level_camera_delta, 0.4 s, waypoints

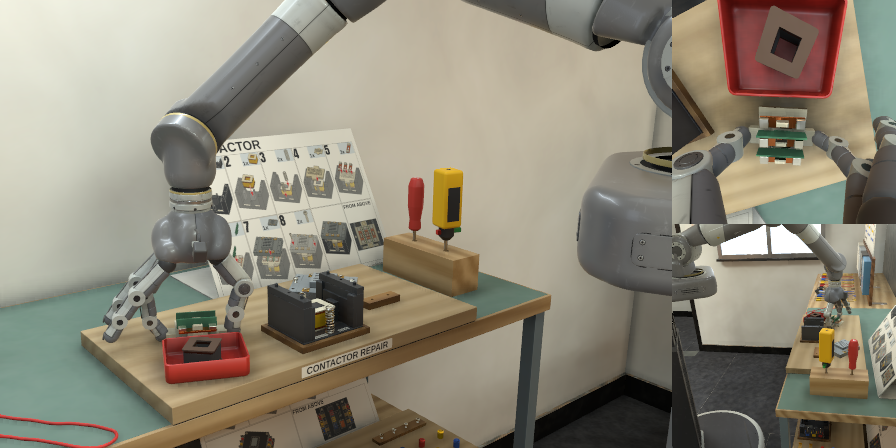R -205 422 1026, -1 100 0, -97 -1 -25, 81, tips 0 -57 176, 30 116 164, 0 48 178, -30 118 162. Base. Camera 1321, 0 25 97, 100 -1 0

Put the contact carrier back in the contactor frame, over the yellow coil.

R501479500500500500485t500536494i500487508m500449484r500487509 B500500500
